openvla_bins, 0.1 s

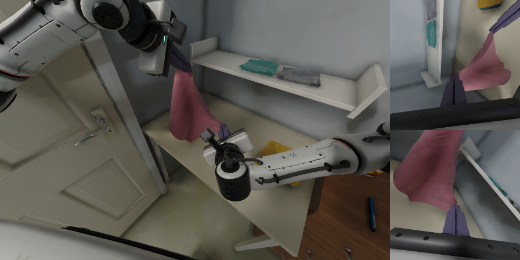R 108 -7 492, 13 -40 91, 83 -46 -32, 2. L -29 -199 412, 37 -7 93, -18 97 15, 2. Base. Head 12 46. Camera 1373, 0 -70 -72

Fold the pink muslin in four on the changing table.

133 128 123 121 134 119 0 128 130 129 124 131 130 0 128 128 128 128 128
